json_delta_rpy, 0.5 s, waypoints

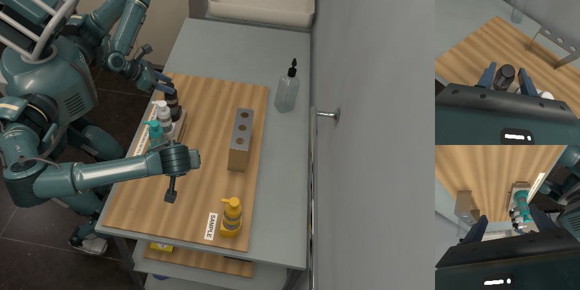R 495 -219 234, -18 55 -81, -95 -31 0, 90. L 379 121 191, 71 35 -61, 44 -90 0, 48. Base. Camera 681 -761 1004, -9 63 -78, 98 18 3

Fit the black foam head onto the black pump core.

{"right": {"position": {"x": -0.1, "y": 0.0, "z": 0.1}}, "left": {"position": {"x": -16.3, "y": 29.0, "z": 36.9}, "rotation": {"roll": -0.9, "pitch": 9.5, "yaw": -5.3}, "grip": 0.63}, "base": {"forward": 0.1, "left": -0.1, "turn_left": 0.0}}
